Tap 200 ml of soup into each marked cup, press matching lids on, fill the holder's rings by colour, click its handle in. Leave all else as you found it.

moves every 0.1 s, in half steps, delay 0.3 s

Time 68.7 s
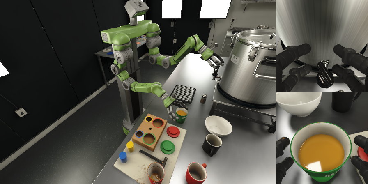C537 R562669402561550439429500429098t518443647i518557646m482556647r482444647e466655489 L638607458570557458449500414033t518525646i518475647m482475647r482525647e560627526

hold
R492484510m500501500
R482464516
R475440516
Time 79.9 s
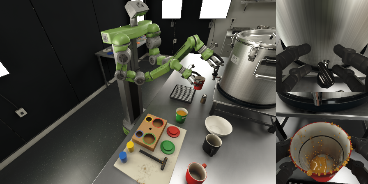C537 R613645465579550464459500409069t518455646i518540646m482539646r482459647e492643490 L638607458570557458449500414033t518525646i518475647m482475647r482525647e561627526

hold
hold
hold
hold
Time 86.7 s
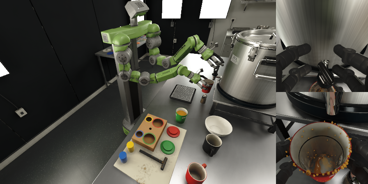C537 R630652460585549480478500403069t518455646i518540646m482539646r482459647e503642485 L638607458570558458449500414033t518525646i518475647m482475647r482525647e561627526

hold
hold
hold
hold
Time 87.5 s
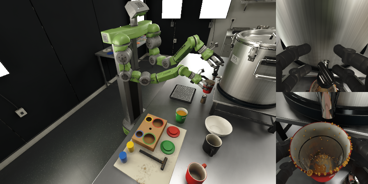C537 R631652460585549480478500403069t518455646i518540646m482539646r482459647e504642484 L638607458570558458449500414033t518525646i518475647m482475647r482525647e561627526

hold
hold
hold
hold
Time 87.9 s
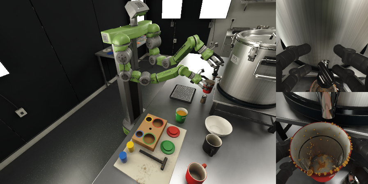C537 R631652460585549480478500403069t518455646i518540646m482539646r482459647e504642484 L638607458570557458449500414033t518525646i518475647m482475647r482525647e561627526

hold
hold
hold
hold
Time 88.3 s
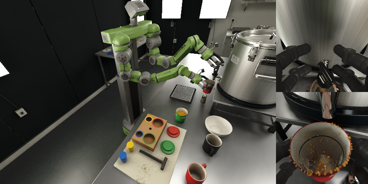C537 R631652460585549480478500403069t518455646i518540646m482539646r482459647e504642484 L638607458570558458449500414033t518525646i518475647m482475647r482525647e561627526

hold
hold
hold
hold
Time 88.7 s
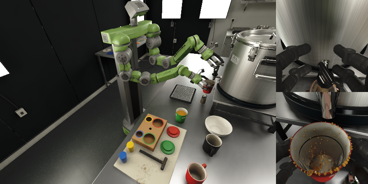C537 R631652460585549480478500403069t518455646i518540646m482539646r482459647e504642484 L638607458570558458449500414033t518525646i518475647m482475647r482525647e561627526

hold
hold
hold
hold
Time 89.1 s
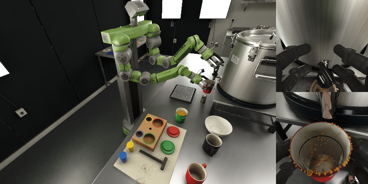C537 R631652460585549480478500403069t518455646i518540646m482539646r482459647e504642484 L638607458570558458449500414033t518525646i518475647m482475647r482525647e561627526

hold
L497498502
L498496511500498500500
L497494521
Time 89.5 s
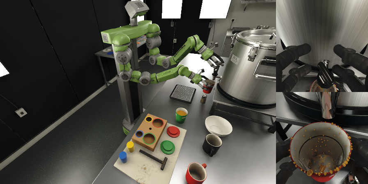C537 R631652460585549480478500403069t518455646i518540646m482539646r482459647e504642484 L638607458570558458449500414033t518525646i518475647m482475647r482525647e561627526

L498496523
L497498518
L497498514
L498498511r500494498
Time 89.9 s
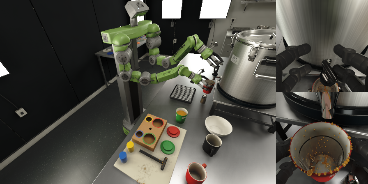C537 R631652460585549480478500403069t518455646i518540646m482539646r482459647e504642484 L638607461571557459450500414033t518525646i518475647m482475647r482528648e560627527

L497498509
Lr500493498
L497498507r500493498
L497498507
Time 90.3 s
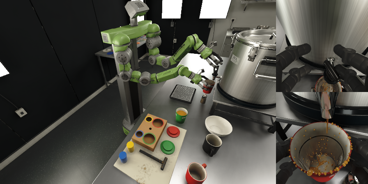C537 R631652460585549480478500403069t518455646i518540646m482539646r482459647e504642484 L638607463571558459450500414033t518525646i518475647m482475647r482528647e560628528

L497500509r500493498
L497500514
L496500517
L496500517r500493498
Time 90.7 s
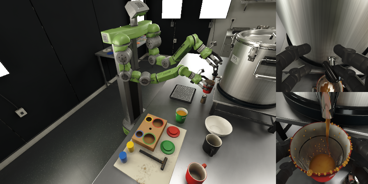C537 R631652460585549480478500403069t518455646i518540646m482539646r482459647e504642484 L638607464571558459450500414033t518525646i518475647m482475647r482526647e560628529

L497500514
L498502511
hold
L496500505
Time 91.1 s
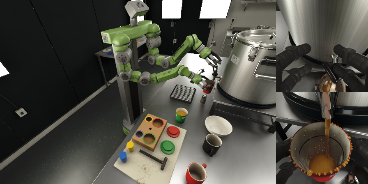C537 R631652460585549480478500403069t518455646i518540646m482539646r482459647e504642484 L638608466571557459450500414033t518525646i518475647m482475647r482526646e560629531

hold
hold
Lr500494499
hold
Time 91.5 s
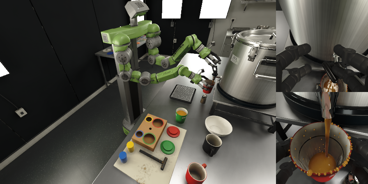C537 R631652460585549480478500403069t518455646i518540646m482539646r482459647e504642484 L638608467571557459450500413033t518525646i518475647m482475647r482525646e559630531

hold
hold
hold
Lr500495499
